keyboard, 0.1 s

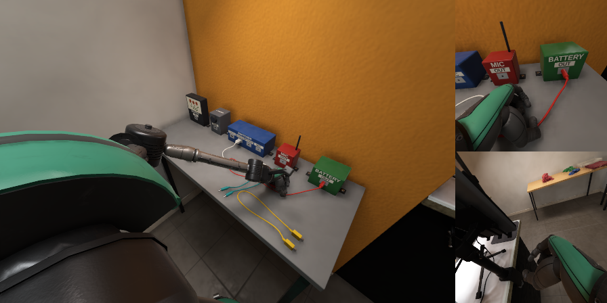R 696 314 67, 62 63 47, 50 15 -86, 10, tips 15 29 124, 15 65 125, 7 44 74, -10 40 66, -21 39 60. L 220 555 417, 44 86 -24, -47 0 -88, 11, tips 18 -28 107, 17 -65 108, 6 -43 74, -10 -40 66, -21 -39 60. Base. Head 43 38. Camera 554, -2 64 77, 100 3 0

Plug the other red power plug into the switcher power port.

L> a5 w1 x1
